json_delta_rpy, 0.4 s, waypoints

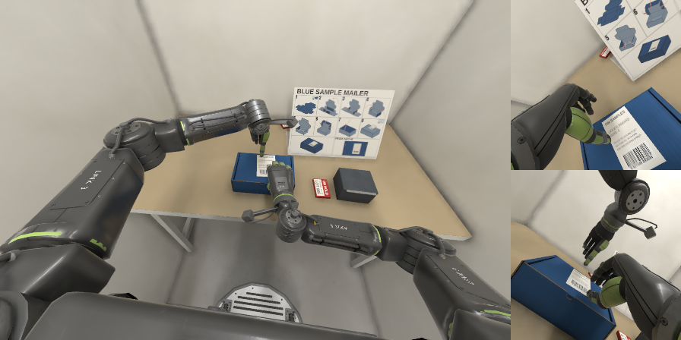R 484 -1 120, 68 13 -72, 71 13 69, 16, tips 15 31 124, 21 62 125, 4 62 125, -12 63 122, -28 65 109. L 620 40 137, -1 0 -100, -100 0 1, 60, tips 15 -3 126, 17 -93 127, 4 -62 116, -11 -50 106, -21 -40 86. Base. Head 7 49. Camera 101 9 584, 65 8 -75, 12 -99 0

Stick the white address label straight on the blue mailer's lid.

{"right": {"thumb": {"thumb_x": -0.1, "thumb_y": 0.3, "thumb_z": -0.1}, "index": {"index_x": 0.0, "index_y": 0.2, "index_z": 0.0}, "middle": {"middle_x": -0.1, "middle_y": 1.8, "middle_z": 0.6}, "ring": {"ring_x": 0.0, "ring_y": 0.1, "ring_z": 0.1}, "little": {"little_x": 0.1, "little_y": 0.0, "little_z": 0.0}}, "left": {"position": {"x": -0.2, "y": -0.2, "z": 0.2}, "grip": 1.00, "thumb": {"thumb_x": 1.0, "thumb_y": 14.2, "thumb_z": -2.7}, "index": {"index_x": 4.8, "index_y": -12.8, "index_z": -3.5}, "middle": {"middle_x": 0.6, "middle_y": -44.1, "middle_z": 9.4}, "ring": {"ring_x": -1.0, "ring_y": -55.1, "ring_z": 15.5}, "little": {"little_x": -6.4, "little_y": -62.1, "little_z": 18.0}}, "base": {"forward": 0.1, "left": 0.6, "turn_left": 0.0}, "head": {"pan": 0.2, "tilt": -0.1}}
